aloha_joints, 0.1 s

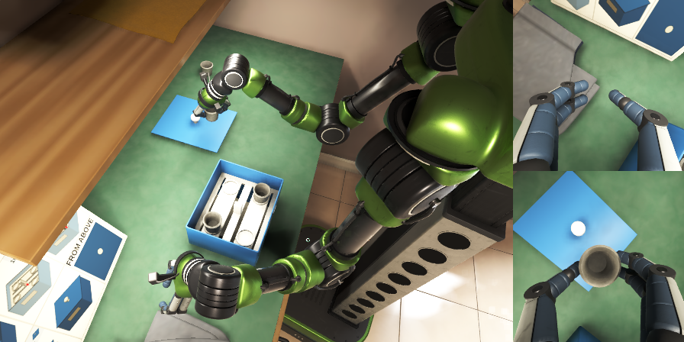R joints -21 23 99 3 -85 136, 632 -57 131, 25 -33 -91, -54 -82 16, 42, tips 0 -29 145, 12 31 146, -12 28 146. L joints 54 -1 130 47 -105 88, 398 498 141, 36 31 -88, 64 -77 -1, 30, tips 0 24 145, 12 -23 147, -12 -23 146. Torso joints 588. Base. Camera 183 618 934, 21 -54 -81, -88 -47 9
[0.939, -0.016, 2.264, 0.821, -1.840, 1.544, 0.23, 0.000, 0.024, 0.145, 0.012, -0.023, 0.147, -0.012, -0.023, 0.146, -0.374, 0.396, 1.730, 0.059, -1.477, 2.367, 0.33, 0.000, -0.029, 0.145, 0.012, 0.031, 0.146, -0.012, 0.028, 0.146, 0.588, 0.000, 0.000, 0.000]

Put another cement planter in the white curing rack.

[0.940, -0.016, 2.264, 0.822, -1.840, 1.544, 0.23, 0.000, 0.023, 0.145, 0.012, -0.023, 0.147, -0.012, -0.022, 0.146, -0.497, 0.367, 1.832, -0.009, -1.557, 2.477, 0.21, 0.000, -0.013, 0.141, 0.012, 0.016, 0.144, -0.012, 0.015, 0.144, 0.588, 0.000, 0.000, 0.000]
